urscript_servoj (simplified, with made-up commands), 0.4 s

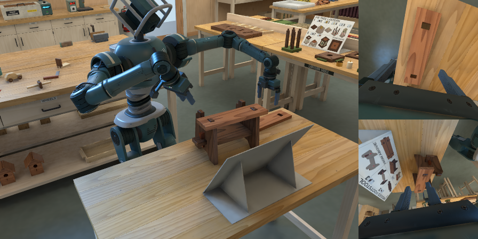R joints 93 47 -68 94 -64 87 -38, 474 -136 1232, 0 56 -83, -100 1 0, 38. L joints 103 75 -117 83 95 -76 86, 441 507 1000, 0 1 -100, 98 -20 0, 110. Torso joints 489. Base. Camera 1246 -897 1726, -65 60 -47, 70 72 -4
right: servoj([1.6151, 0.8195, -1.1818, 1.6348, -1.1245, 1.5223, -0.6568])
right: rq_move(167)
left: servoj([1.7989, 1.3007, -2.0386, 1.4555, 1.6542, -1.3343, 1.5027])
left: rq_move(1)
set_torso([0.489])
set_base([0.000, 0.000, 0.0000])

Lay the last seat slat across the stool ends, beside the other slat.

right: servoj([1.6150, 0.8186, -1.1822, 1.6339, -1.1250, 1.5222, -0.6571])
left: servoj([1.7706, 1.2926, -2.0418, 1.4496, 1.6514, -1.3029, 1.5063])
